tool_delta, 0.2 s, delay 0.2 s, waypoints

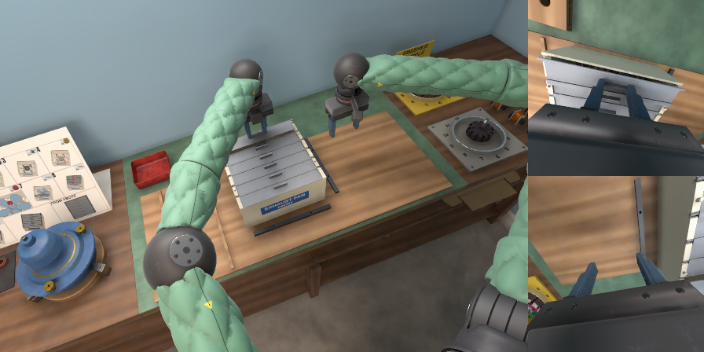R 161 726 677, 0 100 1, -94 1 -34, 70. L -106 717 683, 0 100 0, 94 0 34, 39. Base. Camera 879, -9 81 58, 99 11 0

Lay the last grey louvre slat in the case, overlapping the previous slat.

R500500500500500501500 L498499506500500500491 B500500500
